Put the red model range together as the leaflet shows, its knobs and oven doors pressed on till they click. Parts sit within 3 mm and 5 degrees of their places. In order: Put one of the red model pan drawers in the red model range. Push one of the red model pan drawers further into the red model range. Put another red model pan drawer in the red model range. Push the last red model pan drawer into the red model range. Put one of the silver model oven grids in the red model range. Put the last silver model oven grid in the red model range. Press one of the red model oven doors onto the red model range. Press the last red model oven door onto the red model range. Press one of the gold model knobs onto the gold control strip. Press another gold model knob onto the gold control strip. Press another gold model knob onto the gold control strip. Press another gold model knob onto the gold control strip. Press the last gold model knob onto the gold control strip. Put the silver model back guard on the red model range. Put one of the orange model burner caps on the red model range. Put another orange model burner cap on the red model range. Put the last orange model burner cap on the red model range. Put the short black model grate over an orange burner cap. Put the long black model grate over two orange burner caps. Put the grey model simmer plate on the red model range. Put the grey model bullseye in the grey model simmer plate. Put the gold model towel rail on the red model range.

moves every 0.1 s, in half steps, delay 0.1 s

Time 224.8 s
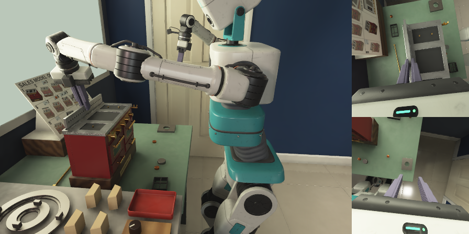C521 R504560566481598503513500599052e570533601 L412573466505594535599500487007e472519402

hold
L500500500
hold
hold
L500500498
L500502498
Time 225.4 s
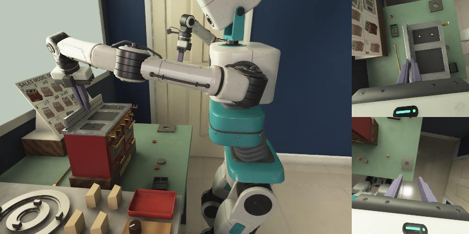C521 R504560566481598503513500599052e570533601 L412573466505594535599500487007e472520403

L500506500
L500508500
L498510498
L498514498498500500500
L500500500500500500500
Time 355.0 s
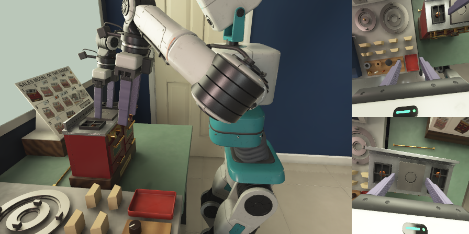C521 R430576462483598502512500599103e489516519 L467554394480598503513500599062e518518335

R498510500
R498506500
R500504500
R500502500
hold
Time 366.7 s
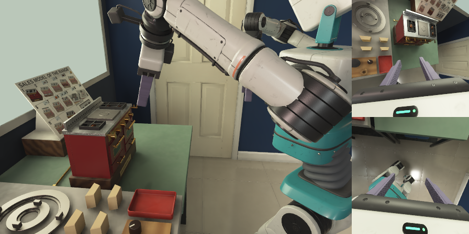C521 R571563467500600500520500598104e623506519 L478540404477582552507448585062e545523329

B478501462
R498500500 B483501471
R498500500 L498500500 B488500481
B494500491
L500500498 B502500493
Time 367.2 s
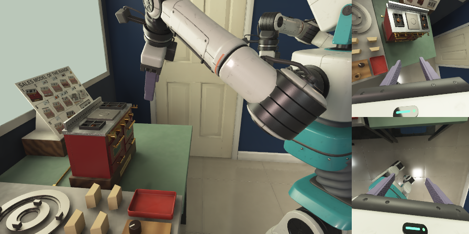C521 R583563464500600500533500594104e642506509 L482540414484582555518448583062e538523332

B513500483
L498502504 B524499467
B535498453
L499502508 B543497442
B547497435
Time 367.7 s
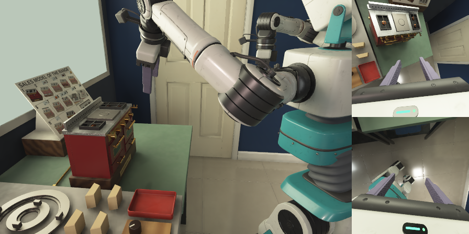C521 R584563477501600500542499591104e647506516 L480540437489582556526448581062e528523349

B548497432
R502500500 B547497434
B542498441
B534498452
B524499466
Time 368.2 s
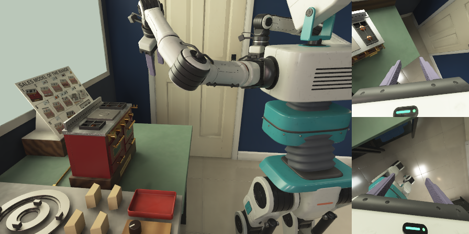C521 R593563513500600500563500578104e664506535 L482540500503582557545448573062e507523402

B513500482
R498498496 L498498494 B506500495
B508500500
B518500501
L500502504 B530500500
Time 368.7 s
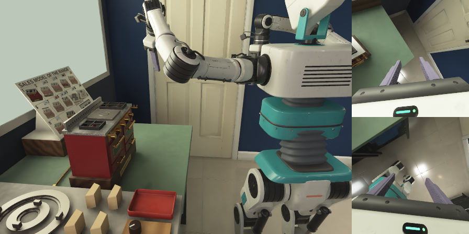C521 R597563522501600500568500573104e669506540 L485540516507582557550448569062e504523419

L500502506 B540500500
B548500500
B554500500
B559500500
B563500501
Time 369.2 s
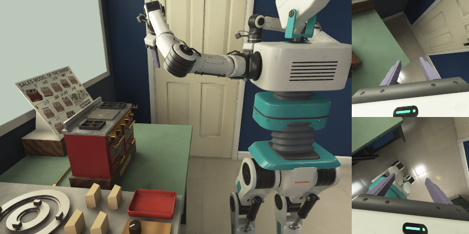C521 R596563545501600500568500574104e668506563 L484540539507582557550448569062e503523441

B566500501
B567500500
B566500500
B563500500
B559500500
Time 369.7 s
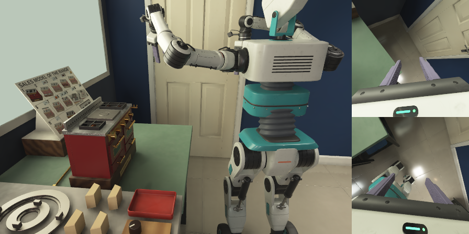C521 R595563581501600500568500574104e667506599 L483540575507582557550448569062e502523477

B554500500
B547500501
B539500501
B531500500
B521500500
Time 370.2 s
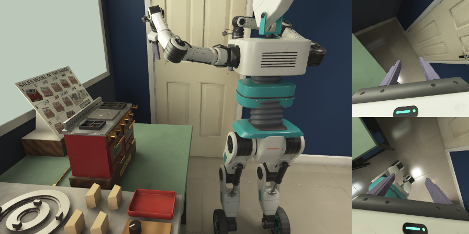C521 R593563610501600500568500574104e665506628 L481540604507582557550448570062e500523505

B511500500
B504500502
B504500506
B509500514
B516501522
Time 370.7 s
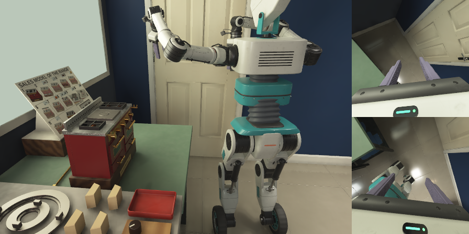C521 R593563616501600500567500574104e664506635 L481540609506582557549448570062e500523511

R498502502 L500502502 B521501529
B526501535
L500500498 B530501542
B535501548
B539501554
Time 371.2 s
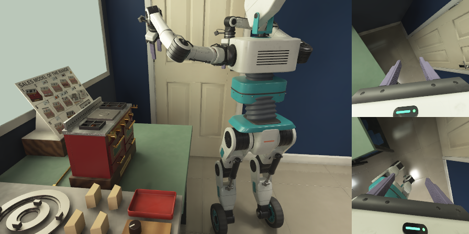C521 R583563624501600500558500582104e652506651 L473540603499582557540448575062e505523509

L498500500 B542502559
B545503564
R498500500500498500500 B548503568
R498500500 L498502500 B551504572
B554504576
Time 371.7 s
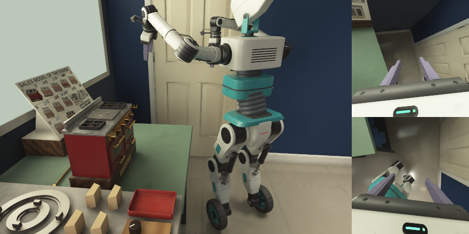C521 R563563637501600500536500593104e624506679 L461540591486582556522448582062e514523506

B555504579
B556504580
B557504581
B558504582
B558505582
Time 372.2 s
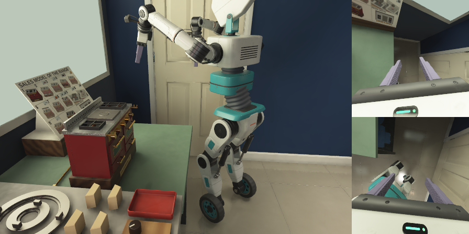C521 R533563646501600500506500600104e578506704 L450540571470582549496448585062e526523506

B558505581
B557504580
B555504578
B553504576
B551503572
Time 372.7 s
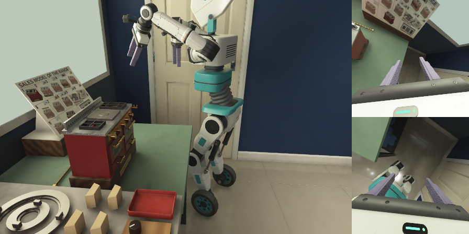C521 R501563645500600500475500597104e526506715 L444540549456582537470448580062e537523510

B548503568
B545503564
B542502559
B538502554
B534501548
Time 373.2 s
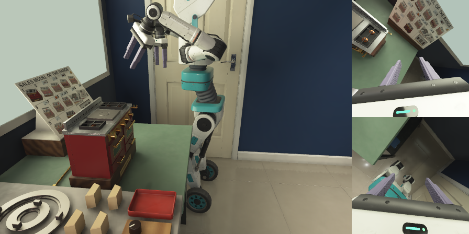C521 R476563637500600501451500587104e482506711 L446540529448582525451448569062e545523516

B529501542
L500500502 B524501535
B520501528
B515500521
R500500502 B510500514
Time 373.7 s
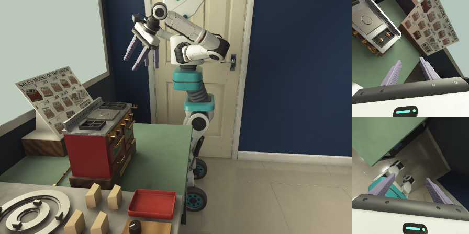C521 R463563629500600501439500579104e457506703 L449540518445582517440448561062e549523520

L500498502 B505500506
hold
L500500500
hold
R500500500500502500500
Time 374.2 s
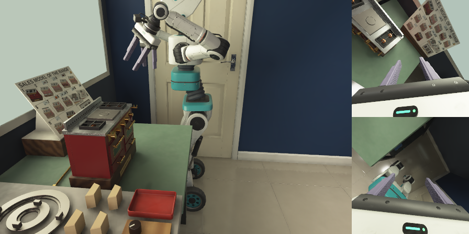C521 R460563628500600501437500577104e453506702 L449540517445582515439448560062e549523521

hold
hold
B501500500
B508500500
B520500499
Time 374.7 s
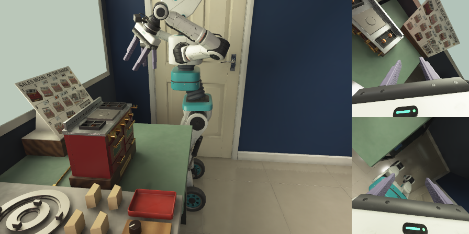C521 R460563628500600501437500578104e453506702 L449540517445582515439448560062e549523521

B533500499
B543500498
B552500498
B558500498
B562500498
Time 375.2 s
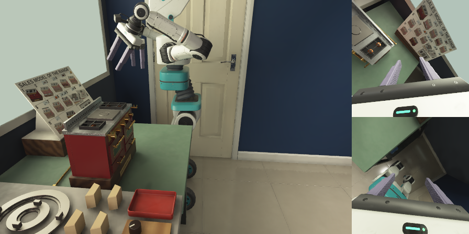C521 R438563631500600501438500578104e435506705 L426540520445582516439448560062e530523523

B562500498
B561500498
B557500498
B550500498
B541500499
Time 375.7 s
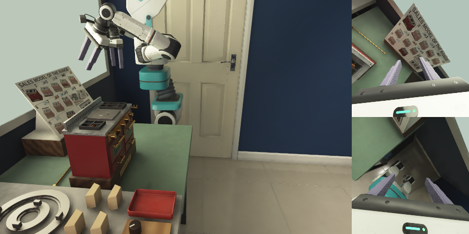C521 R404563636500600500439500579104e401506709 L392540524445582516440448561062e495523527

B531500499
B520500499
hold
hold
hold
